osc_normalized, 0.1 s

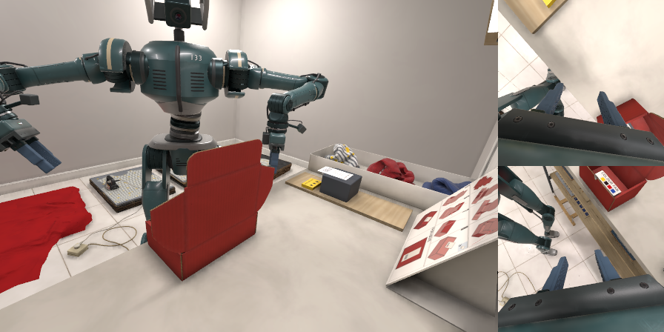R 415 -295 980, -1 58 -82, 96 24 15, 51. L 327 316 935, 0 0 -100, 97 -23 0, 65. Base. Camera 1040 65 1223, -91 21 -37, 20 98 7

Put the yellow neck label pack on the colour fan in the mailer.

[0.000, 0.000, 0.000, 0.000, 0.000, 0.000, 0.07, -0.053, 0.130, 0.008, -0.004, -0.002, -0.116, -0.31, 0.000, 0.000, 0.000]
